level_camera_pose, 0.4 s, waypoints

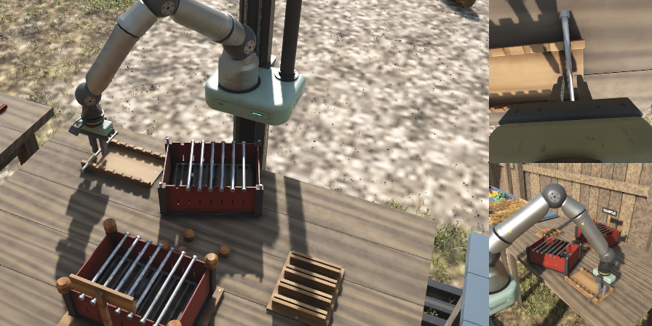R -442 1158 1286, 0 100 0, -93 0 37, 24. Base. Camera 1189, 2 68 73, 100 -3 0
R390789571500600500407500537024 B500500500

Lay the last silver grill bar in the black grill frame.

R390790572500600500407500537000
